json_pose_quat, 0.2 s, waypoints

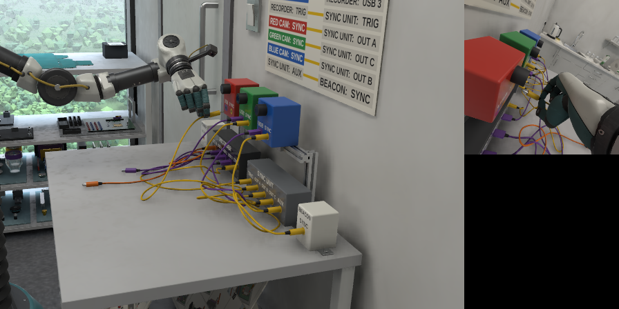R 598 -524 149, 15 -33 -93, -27 -92 28, 0, tips 17 40 106, 19 54 108, 6 45 63, -10 43 56, -22 42 51. Base. Camera -37 -1670 494, 50 81 -31, 85 -52 3
{"arm": {"position": [0.598, -0.524, 0.149], "rotation": [0.155, 0.975, -0.123, 0.096], "gripper": 0.000, "thumb": [0.017, 0.040, 0.106], "index": [0.019, 0.054, 0.108], "middle": [0.006, 0.045, 0.063], "ring": [-0.010, 0.043, 0.056], "little": [-0.022, 0.042, 0.051]}, "base": [0.000, 0.000, 0.000]}

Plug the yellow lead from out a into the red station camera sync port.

{"arm": {"position": [0.603, -0.526, 0.149], "rotation": [0.152, 0.977, -0.118, 0.096], "thumb": [0.019, 0.053, 0.098], "index": [0.021, 0.041, 0.099], "little": [-0.021, 0.041, 0.051]}}
